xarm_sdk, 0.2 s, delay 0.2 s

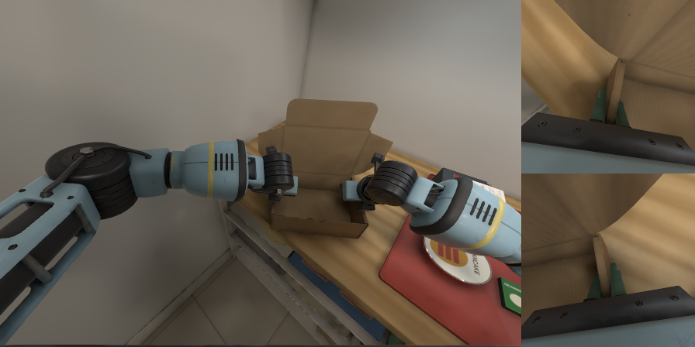R 542 -275 28, 49 -6 -87, -11 -99 0, 9. L 569 -46 24, 47 -6 -88, -12 -99 0, 9. Base. Head 0 45. Camera 182 0 494, 71 0 -71, 0 -100 0
right.set_servo_cartesian([541.7, -274.5, 28.1, 179.8, -29.7, -6.2])
right.set_gripper_position(71)
left.set_servo_cartesian([568.8, -46.1, 24.2, -179.9, -28.3, -6.9])
left.set_gripper_position(71)
base.move(0.0, 0.0, 0.0)
head.move(0.1, 45.0)

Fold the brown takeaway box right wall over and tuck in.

right.set_servo_cartesian([503.4, -308.4, 26.8, 180.5, -29.0, -12.0])
right.set_gripper_position(42)
left.set_servo_cartesian([559.3, -85.9, 20.0, -180.2, -28.8, -12.7])
left.set_gripper_position(34)
base.move(0.1, 0.1, 0.0)
